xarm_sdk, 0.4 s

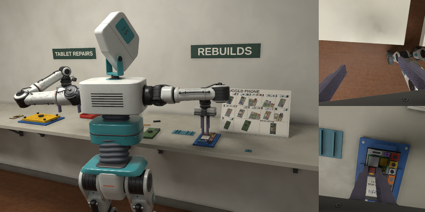R 324 -466 34, 0 0 -100, -20 -98 0, 18. L 269 410 179, 0 0 -100, 0 -100 0, 128. Base. Camera -1305 -526 616, 95 20 -24, 20 -98 -4
right.set_servo_cartesian([324.5, -466.2, 34.2, 179.9, 0.0, -11.8])
right.set_gripper_position(120)
left.set_servo_cartesian([269.2, 409.9, 179.4, 180.0, 0.0, 0.0])
left.set_gripper_position(850)
base.move(0.0, 0.0, 0.0)

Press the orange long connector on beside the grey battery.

right.set_servo_cartesian([324.4, -466.2, 48.0, 179.9, 0.0, -11.8])
left.set_servo_cartesian([269.2, 409.9, 179.2, 180.0, 0.0, 0.0])
